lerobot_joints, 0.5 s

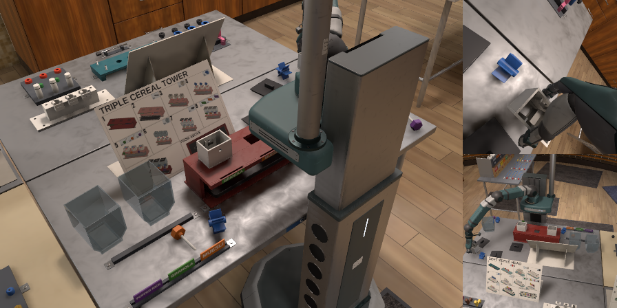R joints 44 73 56 37 -38, 540 -464 875, -46 -9 -89, 88 -17 -44, 87, tips 15 -3 125, 21 99 126, 4 99 125. Torso joints 763. Base. Camera -584 788 1811, 61 -44 -66, -62 -79 -4
{"j1.pos": 44.0, "j2.pos": 73.2, "j3.pos": 55.5, "j4.pos": 36.7, "j5.pos": -38.2, "grip.pos": 90, "thumb_x.pos": 15.2, "thumb_y.pos": -2.9, "thumb_z.pos": 124.5, "index_x.pos": 20.8, "index_y.pos": 98.6, "index_z.pos": 125.7, "middle_x.pos": 4.2, "middle_y.pos": 99.1, "middle_z.pos": 125.1, "t1.pos": 763.1, "forward.pos": 0.0, "left.pos": 0.0, "turn_left.pos": 0.0}

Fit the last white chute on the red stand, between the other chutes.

{"j1.pos": 43.9, "j2.pos": 73.2, "j3.pos": 55.5, "j4.pos": 36.7, "j5.pos": -38.1, "grip.pos": 74, "thumb_x.pos": 15.2, "thumb_y.pos": 4.5, "thumb_z.pos": 124.5, "index_x.pos": 20.7, "index_y.pos": 90.5, "index_z.pos": 125.7, "middle_x.pos": 4.3, "middle_y.pos": 89.3, "middle_z.pos": 125.0, "t1.pos": 763.1, "forward.pos": 0.1, "left.pos": 0.0, "turn_left.pos": 0.0}
